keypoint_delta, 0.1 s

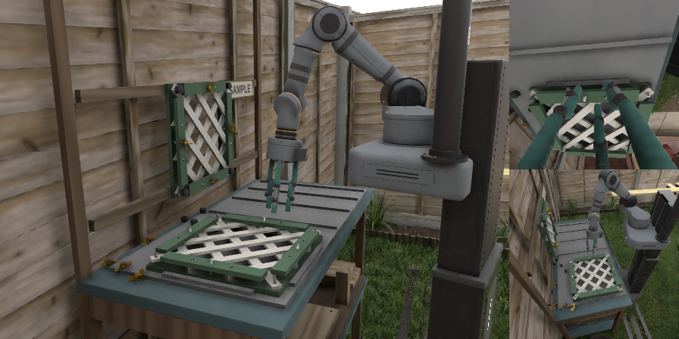R 60 386 1206, -13 99 -10, 96 15 24, 51. Base. Camera 476, 0 22 98, 100 1 0

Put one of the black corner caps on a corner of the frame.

R493501510502498515468498522 B500500500
